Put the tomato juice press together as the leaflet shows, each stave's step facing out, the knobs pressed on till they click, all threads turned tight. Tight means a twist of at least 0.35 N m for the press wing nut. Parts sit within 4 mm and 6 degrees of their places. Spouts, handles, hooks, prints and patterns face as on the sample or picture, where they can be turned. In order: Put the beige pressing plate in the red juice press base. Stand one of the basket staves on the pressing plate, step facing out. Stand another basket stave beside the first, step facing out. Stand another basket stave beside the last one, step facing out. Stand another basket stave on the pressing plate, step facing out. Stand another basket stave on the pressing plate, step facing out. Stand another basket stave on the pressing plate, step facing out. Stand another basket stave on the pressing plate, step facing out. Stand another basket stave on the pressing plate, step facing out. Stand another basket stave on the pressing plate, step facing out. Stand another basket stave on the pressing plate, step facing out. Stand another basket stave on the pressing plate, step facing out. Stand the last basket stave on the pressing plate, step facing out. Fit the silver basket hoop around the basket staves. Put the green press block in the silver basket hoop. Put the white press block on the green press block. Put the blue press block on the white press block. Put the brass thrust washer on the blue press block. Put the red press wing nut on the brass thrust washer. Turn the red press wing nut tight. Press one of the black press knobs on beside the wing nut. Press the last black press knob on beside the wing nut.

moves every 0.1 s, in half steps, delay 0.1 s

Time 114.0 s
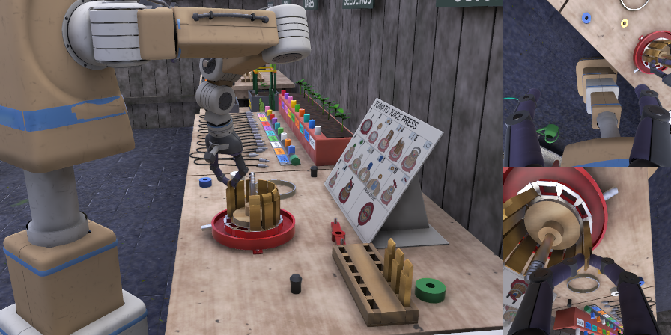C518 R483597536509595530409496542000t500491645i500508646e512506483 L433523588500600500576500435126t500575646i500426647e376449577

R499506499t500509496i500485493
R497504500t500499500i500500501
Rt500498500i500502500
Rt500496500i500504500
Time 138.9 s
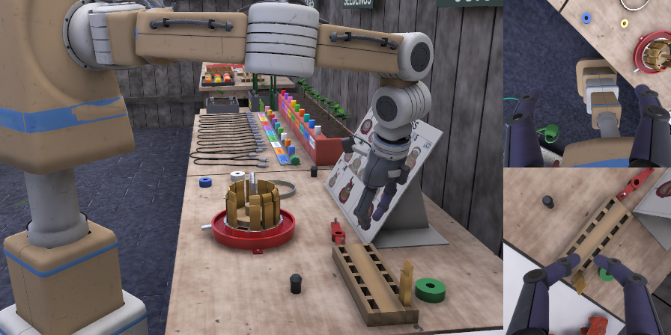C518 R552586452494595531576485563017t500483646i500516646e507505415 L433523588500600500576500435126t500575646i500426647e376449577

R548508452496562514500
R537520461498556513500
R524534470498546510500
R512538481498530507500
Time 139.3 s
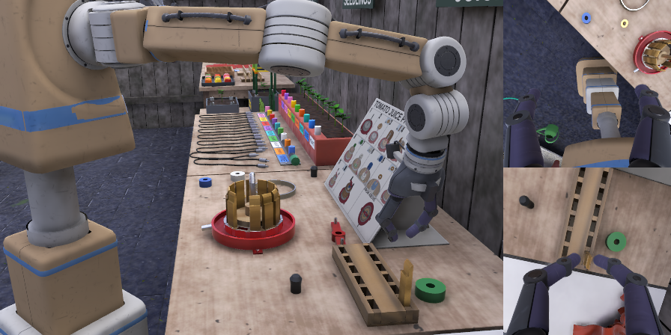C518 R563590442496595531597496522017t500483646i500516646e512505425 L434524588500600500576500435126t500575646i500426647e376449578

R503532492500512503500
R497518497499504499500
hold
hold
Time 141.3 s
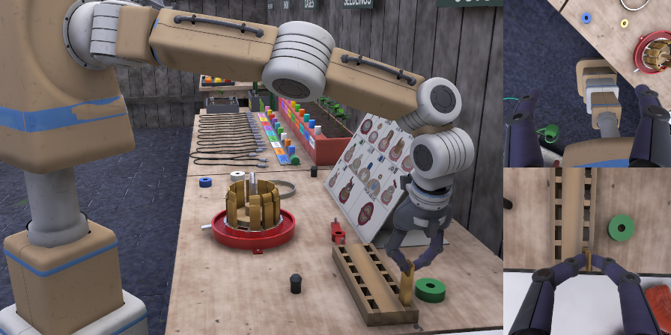C518 R565602440497595531600500508000t500493646i500510646e514513430 L433523588500600500576500435126t500575646i500426647e376449578

hold
R493494501
R490494501
hold
R493494501
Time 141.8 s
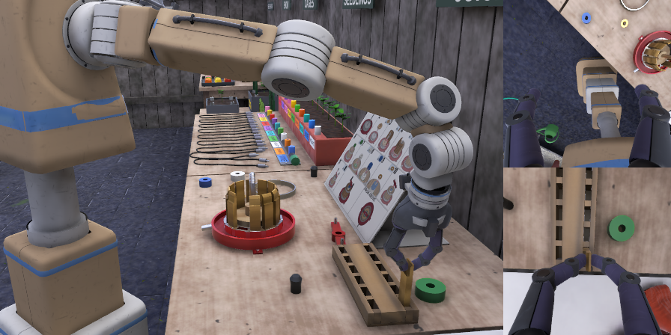C518 R564602440498595531600500508000t500493646i500510647e514513429 L433523588500600500576500435126t500575646i500426647e375449578

hold
hold
R494480500
R493460501
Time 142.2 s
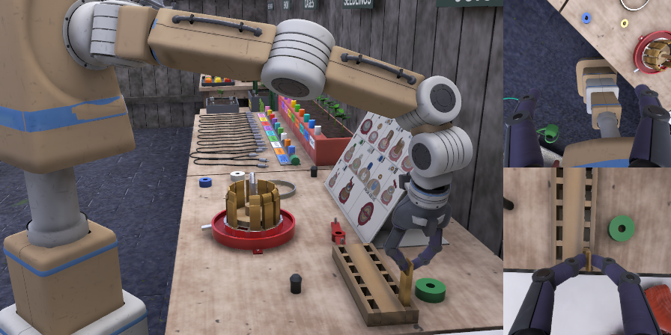C518 R564602440497595531600500508000t500493646i500510647e513512429 L433523588500600500576500435126t500575646i500426647e375449578

R488444505500498500500
R482436510500494500500
R471444521500488500500
R457456533500482500500
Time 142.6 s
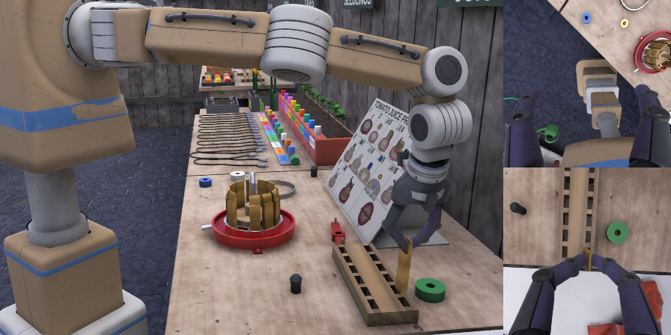C518 R563590442497595531599499511000t500493646i500510647e512507425 L433523588500600500576500435126t500575646i500426647e375449578

R442472547500478500500
R429486561501476501500
R420492572501472501500
R415494576501468501500
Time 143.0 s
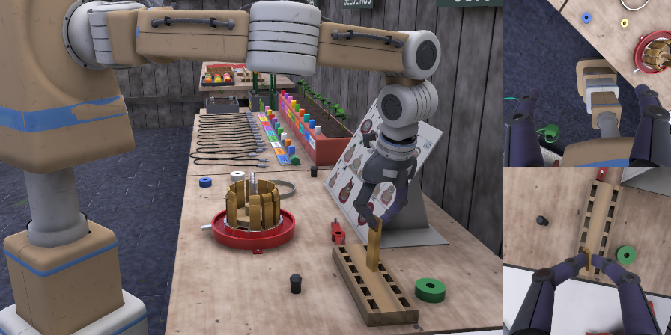C518 R550586453492595529596499527000t500493646i500510647e507504415 L433523588500600500576500435126t500575646i500426647e376449578

R408496580503466500500
R409496579503468500500
R408496580501468501500
R408494580501468501500
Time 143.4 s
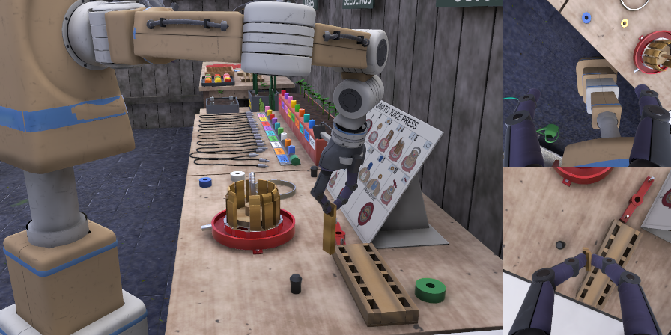C518 R532585469487595527587498549000t500493646i500510647e505504412 L433523588500600500576500435126t500575646i500426647e376449578

R409494582501468501500
R409496582503466503500e529494550
R409496582503466503500e528490561
R409496579501468501500
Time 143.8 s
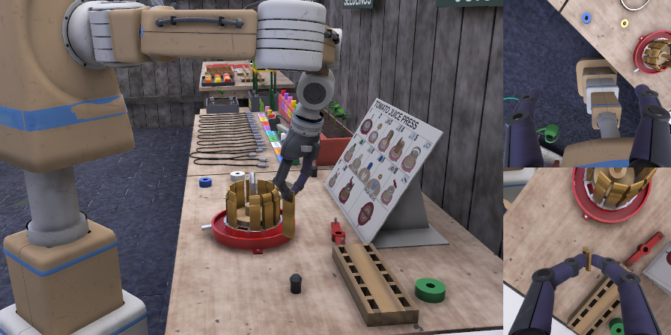C518 R513585487480595523572498569000t500493646i500510647e510504420 L433523588500600500576500435126t500575646i500426647e376449578

R414496575501470501500
R414496575501470501500
R427504563501474501500
R444512548501478501500
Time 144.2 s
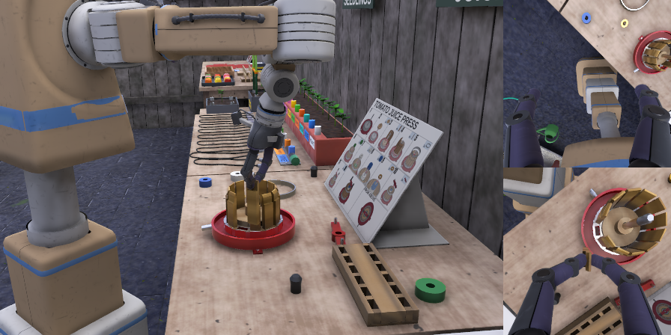C518 R496585503476595519555498584000t500493646i500510647e516503437 L433523588500600500576500435126t500575646i500426647e376449577

R460526536501482501500e507508558
R476534527500486500500
R492528526501490499500
R503516527
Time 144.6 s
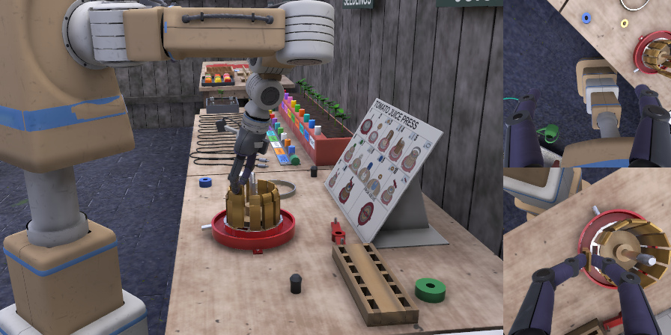C518 R489591511473595515544498590000t500493646i500510647e518505450 L433523588500600500576500435126t500575646i500426647e376449577

R503506516
R500500506
hold
hold
hold
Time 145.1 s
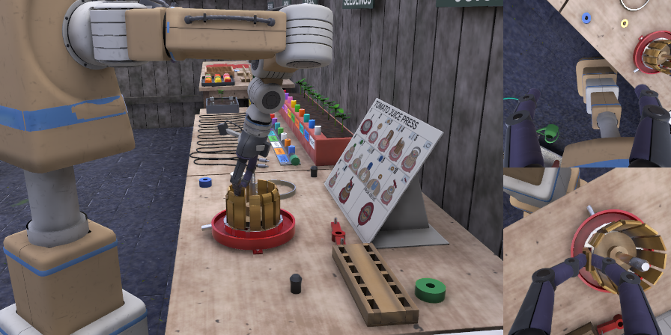C518 R490593514473595516543497590000t500493646i500510647e518506454 L433523588500600500576500435126t500575646i500426647e376449577

hold
R499496499
R499498499
R499498499
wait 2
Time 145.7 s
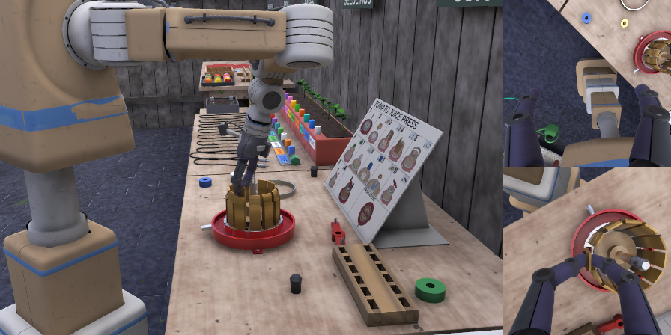C518 R490593514473595516543497590000t500493646i500510647e518506454 L433523588500600500576500435126t500575646i500426647e376449577

R499498501
R500498506500502500500
R501500510500504500500
R501502510
R498504507500502500500
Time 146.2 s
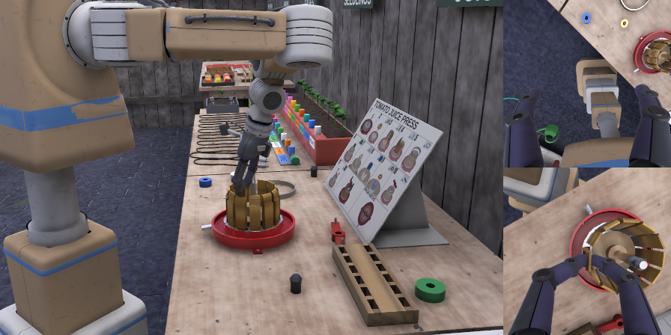C518 R490594515473595516544497590000t500493646i500510647e518506454 L433523588500600500576500435126t500575646i500426647e376449577

R497506503
R497508500
R497508497
R497508497
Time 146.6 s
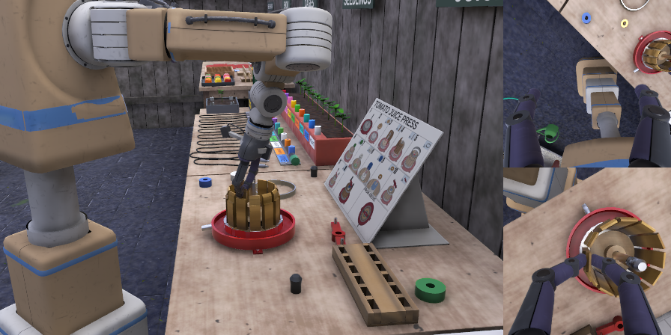C518 R491596516473595516545497589000t500493646i500510647e518507456 L433523588500600500576500435126t500575646i500426647e376449577

R497508500
R496508501
R497506500t500511495i500481491
R499504499t500501500i500498500
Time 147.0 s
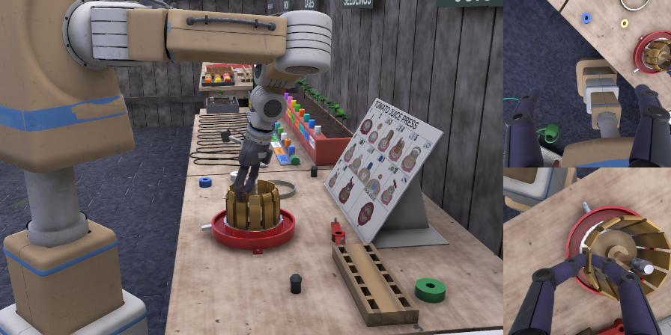C518 R491598516473595516545497589000t500493646i500510647e518509456 L433523588500600500576500435126t500575646i500426647e376449577

Rt500498500i500502500
R497498500t500496500i500504500
Rt500493499i500506499
Rt500493499
